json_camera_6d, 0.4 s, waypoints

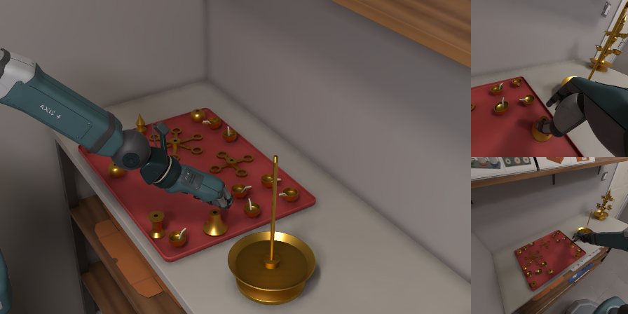R -42 91 1405, 21 44 87, 91 23 -34, 21, tips 15 21 124, 15 72 126, 7 43 74. Base. Camera 930, 0 -83 -55
{"arm": {"position": [-0.042, 0.091, 1.405], "rotation": [0.348, -0.867, 0.357, 0.912, 0.226, -0.341], "gripper": 0.021, "thumb": [0.015, 0.021, 0.124], "index": [0.015, 0.072, 0.126], "middle": [0.007, 0.043, 0.074]}, "base": [0.000, 0.000, 0.000]}

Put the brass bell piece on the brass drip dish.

{"arm": {"position": [-0.042, 0.119, 1.424], "rotation": [0.350, -0.865, 0.358, 0.911, 0.227, -0.344], "gripper": 0.021, "thumb": [0.015, 0.022, 0.124], "index": [0.015, 0.072, 0.126], "middle": [0.007, 0.043, 0.074]}, "base": [0.000, 0.000, 0.000]}
